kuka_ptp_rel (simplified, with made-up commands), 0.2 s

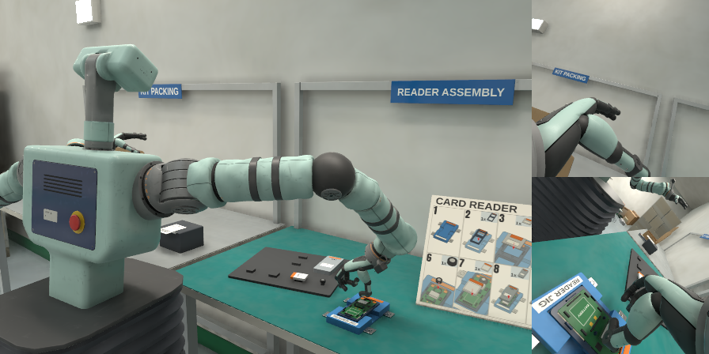R joints 72 93 -106 77 -39 72 39, 392 -489 49, 3 2 -100, 12 99 3, 19, tips 14 17 91, 14 62 92, 5 36 62. L joints -9 67 30 137 51 -29 104, 441 309 375, 62 -76 -23, -76 -49 -44, 81, tips 13 10 103, 18 -89 104, 3 -89 105. Torso joints 238. Base. Camera -609 -870 566, 83 53 -20, 54 -84 -1

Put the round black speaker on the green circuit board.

R: PTP_REL {A1 2.87, A2 -2.85, A3 1.08, A4 2.94, A5 -1.41, A6 -4.78, A7 9.00}
R: SET_thumb({thumb_x 0.6, thumb_y 1.2, thumb_z -0.6})
R: SET_index({index_x 0.1, index_y -3.9, index_z 0.7})
L: PTP_REL {A1 0.10, A2 0.01, A3 -0.08, A4 0.00, A5 -0.03, A6 -0.07, A7 0.05}
